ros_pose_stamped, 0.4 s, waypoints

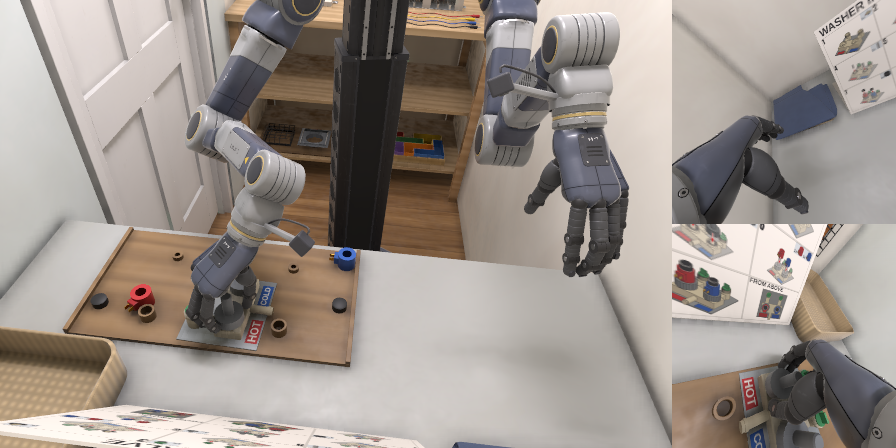R 492 -356 52, -1 1 -100, 51 -86 -1, 47, tips 15 15 124, 24 77 125, 6 78 125, -10 42 56, -22 42 51. L 582 81 256, 1 -2 -100, -100 2 -1, 96, tips 15 12 123, 21 -106 124, 4 -106 125, -13 -107 122, -28 -104 102. Base. Camera 965 -286 657, -73 15 -67, 17 99 4
right_pose: {position: {x: 0.4918, y: -0.3558, z: 0.0521}, orientation: {x: -0.964, y: -0.266, z: 0.002, w: 0.005}}
right_gripper: {position: 0.0471}
right_thumb: {thumb_x: 0.0147, thumb_y: 0.0154, thumb_z: 0.1241}
right_index: {index_x: 0.0240, index_y: 0.0770, index_z: 0.1254}
right_middle: {middle_x: 0.0058, middle_y: 0.0780, middle_z: 0.1251}
right_ring: {ring_x: -0.0098, ring_y: 0.0417, ring_z: 0.0561}
right_little: {little_x: -0.0219, little_y: 0.0415, little_z: 0.0507}
left_pose: {position: {x: 0.5823, y: 0.0810, z: 0.2563}, orientation: {x: 0.699, y: -0.715, z: 0.010, w: 0.000}}
left_gripper: {position: 0.0960}
left_thumb: {thumb_x: 0.0150, thumb_y: 0.0120, thumb_z: 0.1231}
left_index: {index_x: 0.0211, index_y: -0.1057, index_z: 0.1242}
left_middle: {middle_x: 0.0040, middle_y: -0.1062, middle_z: 0.1253}
left_ring: {ring_x: -0.0126, ring_y: -0.1069, ring_z: 0.1215}
left_little: {little_x: -0.0282, little_y: -0.1044, little_z: 0.1022}
base: {forward: 0.0000, left: 0.0000, turn_left: 0.000}

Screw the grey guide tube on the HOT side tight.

right_pose: {position: {x: 0.4921, y: -0.3557, z: 0.0530}, orientation: {x: -0.797, y: -0.603, z: 0.001, w: 0.003}}
right_gripper: {position: 0.0555}
right_thumb: {thumb_x: 0.0147, thumb_y: 0.0114, thumb_z: 0.1241}
right_index: {index_x: 0.0240, index_y: 0.0824, index_z: 0.1254}
right_middle: {middle_x: 0.0058, middle_y: 0.0828, middle_z: 0.1253}
right_ring: {ring_x: -0.0098, ring_y: 0.0405, ring_z: 0.0637}
right_little: {little_x: -0.0215, little_y: 0.0400, little_z: 0.0567}
left_pose: {position: {x: 0.5827, y: 0.0803, z: 0.2557}, orientation: {x: 0.699, y: -0.715, z: 0.010, w: 0.000}}
base: {forward: 0.0002, left: 0.0002, turn_left: 0.000}
